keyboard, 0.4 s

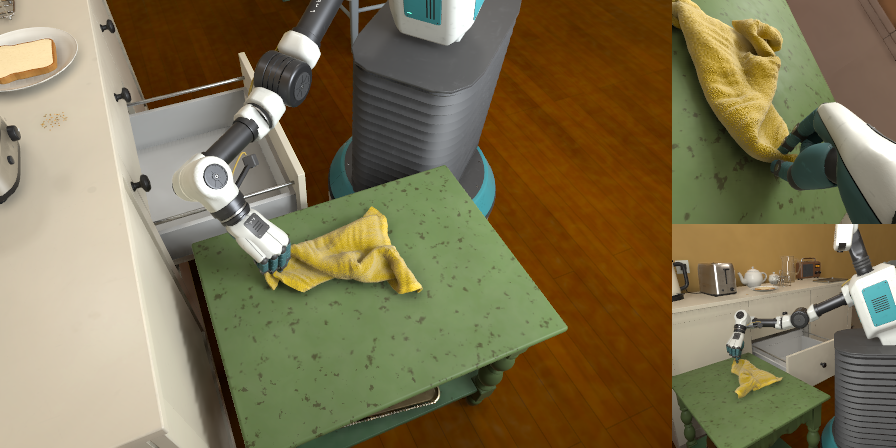R -125 803 507, 0 100 -10, 89 -5 -46, 0, tips 16 41 125, 16 59 126, 6 44 66, -10 41 59, -21 41 54. Camera 1383, 0 80 60, 100 0 0

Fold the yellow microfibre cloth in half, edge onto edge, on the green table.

> a15 r40 w25 k1 e1 l1
